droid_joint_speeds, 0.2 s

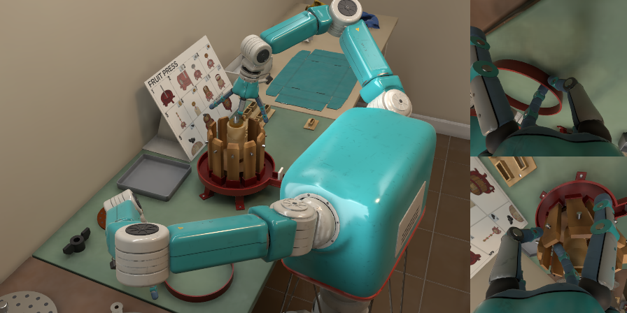R joints 128 58 -103 107 117 -66 -51, 459 -128 982, 18 12 -98, -48 88 2, 28, tips 0 -21 123, 83 0 118, 0 21 123, -86 0 117. L joints 91 85 -100 111 -63 72 67, 369 351 799, -29 -19 -94, 78 52 -35, 2, tips 0 8 124, 96 0 108, 0 -8 124, -93 0 111. Torso joints 316. Base. Camera -257 950 1760, 45 -67 -59, -83 -56 0

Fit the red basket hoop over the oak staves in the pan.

[0.15, 0.18, 0.08, -0.13, 0.20, -0.28, -0.23, 0.41, 0.000, -0.082, -0.002, 0.031, 0.000, -0.023, 0.000, 0.078, 0.001, 0.000, 0.000, 0.000, 0.02, 0.01, 0.01, 0.01, 0.01, 0.02, 0.00, 1.00, 0.000, -0.046, -0.027, -0.012, 0.000, 0.011, 0.000, 0.050, -0.042, 0.008, 0.000, 0.007, -0.009, 0.000, 0.000, 0.00]
